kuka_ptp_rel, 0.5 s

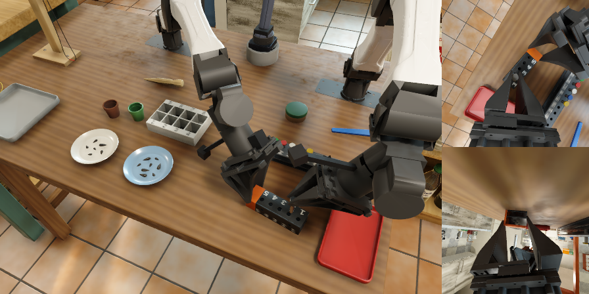R joints 47 63 41 31 75 -36, 493 192 25, 27 68 -68, -96 12 -27, 43. L joints -14 31 83 59 59 103, 513 281 92, 22 -48 -85, -91 -41 0, 13. Camera 841 335 598, -56 -34 -75, -48 88 -4

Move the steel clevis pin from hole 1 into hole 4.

R: GRIP(38.0)
L: PTP_REL {A1 5.07, A2 -3.11, A3 6.70, A4 -6.23, A5 0.76, A6 5.91}
L: GRIP(7.8)
